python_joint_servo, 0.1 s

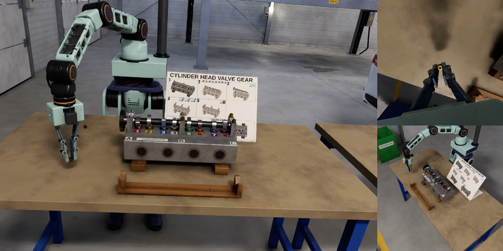R joints 17 72 13 48 -14 60 -44, 691 -138 876, 1 0 -100, -62 79 -1, 12. Torso joints 446. Base. Camera 1587 178 1387, -92 7 -39, 5 100 7
arm.servo_j([0.299, 1.260, 0.229, 0.844, -0.250, 1.050, -0.768])
arm.gripper.move(0.012)
torso.move(0.446)
base.move(0.000, 0.000, 0.000)

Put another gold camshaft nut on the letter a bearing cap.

arm.servo_j([0.319, 1.176, 0.293, 0.942, -0.302, 1.062, -1.045])
arm.gripper.move(0.007)
